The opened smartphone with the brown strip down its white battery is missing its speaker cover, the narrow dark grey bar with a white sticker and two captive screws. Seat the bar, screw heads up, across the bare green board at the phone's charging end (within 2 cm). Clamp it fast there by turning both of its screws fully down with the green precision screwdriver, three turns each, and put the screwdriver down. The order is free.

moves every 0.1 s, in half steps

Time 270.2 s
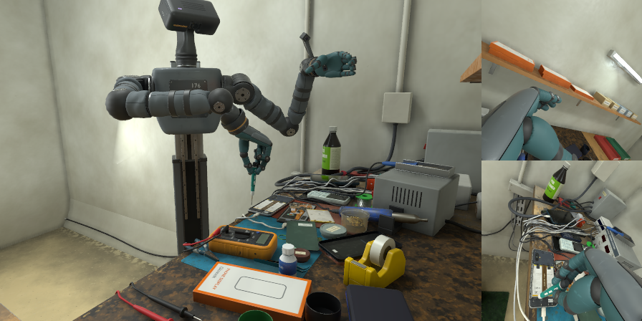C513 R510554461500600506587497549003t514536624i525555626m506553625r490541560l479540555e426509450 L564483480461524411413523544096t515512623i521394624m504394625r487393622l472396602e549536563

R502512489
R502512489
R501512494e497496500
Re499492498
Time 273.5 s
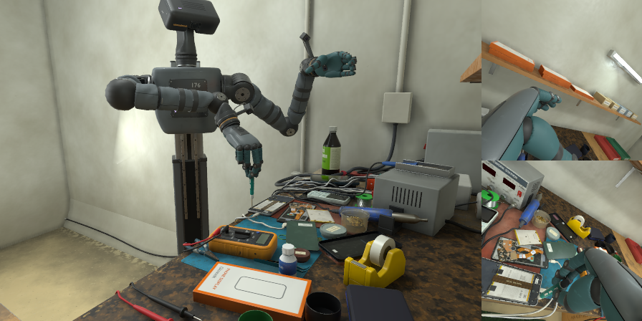C513 R508556459507600500560495420002t514537624i525555626m506553625r490541560l479540554e428503450 L564483480461524411413523544096t515512623i521394624m504394625r487393622l472396602e549536563

R494504499501568502500e562540526
R494504502501568502500
R496504501500562500500
R497504500500538500500
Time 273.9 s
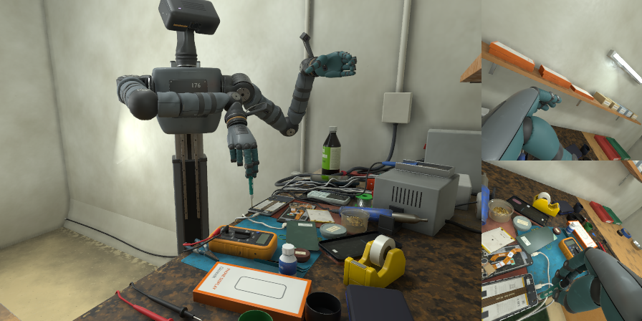C513 R507556460507600496515495401002t514537624i525555626m506553625r490541560l479540554e439509455 L564483480461524411413523544096t515512623i521394624m504394625r487393622l472396602e549536563

Rl500501500
Rt501504498
hold
R499502498l500500501
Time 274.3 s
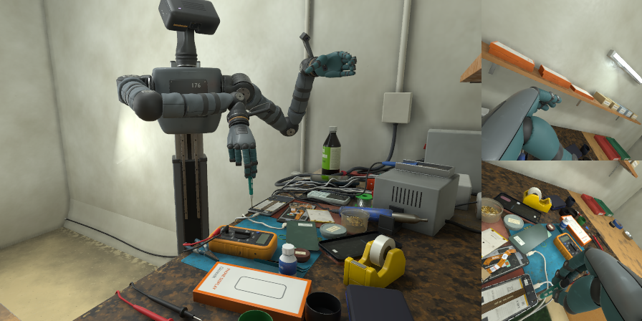C513 R507556460506600496509495401003t514537624i525555626m506553625r490541560l478541554e441510456 L564483480461524411413523544096t515512623i521394624m504394625r487393622l472396602e549536563

R499494498t501505499m500499499r500500501
R500488497500494500500
R504490495501464502500
R504498492503430500500
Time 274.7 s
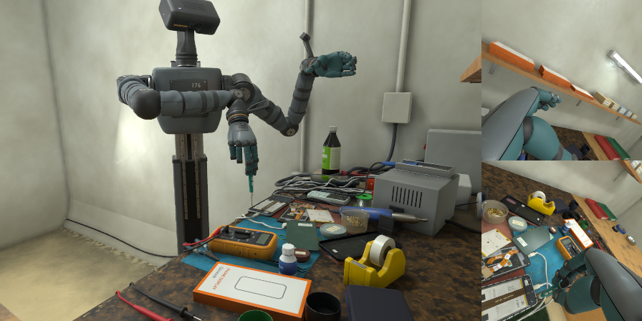C513 R508554460506600497521496402003t515537624i525555626m506553625r490541560l478541555e438508454 L564483480461524411413523544096t515512623i521394624m504394625r487393622l472396602e549536563

R503502490502414499500e430482471
R502502493500412500500
R505502496500412500500m500498500
R506502498502412499500t501506499r500500499l501500499
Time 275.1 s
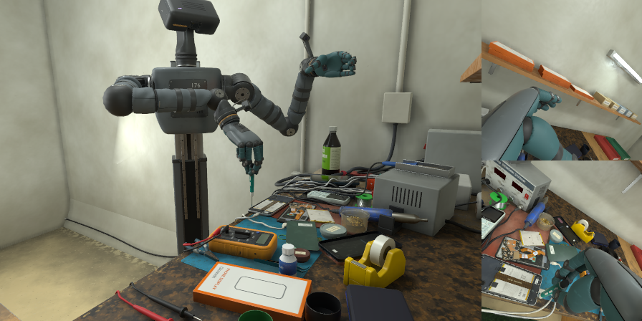C513 R508554459506600502576497435003t515537624i525555626m506553625r490541560l478541555e423506449 L564483480461524411413523544096t515512623i521394624m504394625r487393622l472396602e549536563

R506502498502416499500t501506498
R506502498502422499500m500498499e481474495
R505502496500426500500
R505500496500428500500
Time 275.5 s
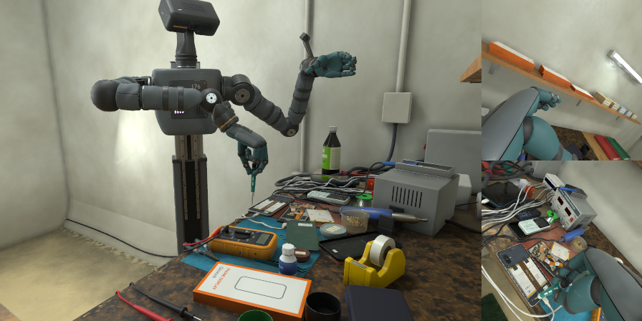C513 R510554459503600505599497489002t515537624i525555626m506553625r490541560l479541554e418503448 L564483480461524411413523544096t515512623i521394624m504394625r487393622l472396602e550536563

R504502499502428499500
R504506502499426498500
R502504503499426498500
R501502502502450499500
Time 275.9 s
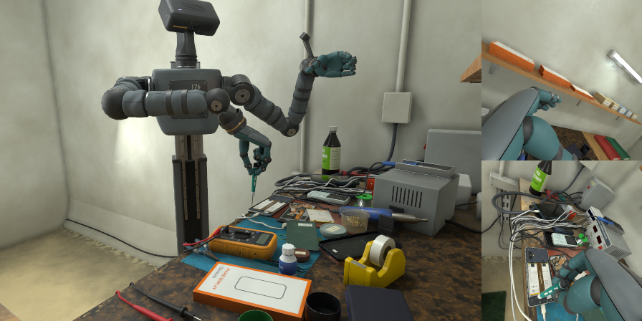C513 R511554460500600507591497542002t515537624i525555626m506553625r490541560l479541554e425509449 L564483480461524411413523544096t515512623i521394624m504394625r487393622l472396602e550536563

hold
R498504497t500505499r499501499
Rm500499499r499501500
hold
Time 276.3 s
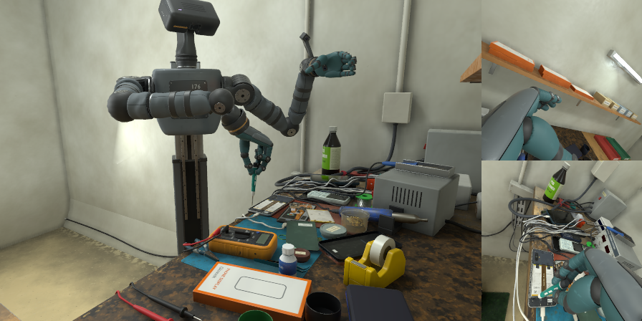C513 R510554460500600507587496549003t515537624i525555626m506553625r490542559l479541554e426510450 L564483480461524411413523544096t515512623i521394624m504394625r487393622l472396602e550536563

Rr500500501l500500501
R499504496
R500508493
R498512491
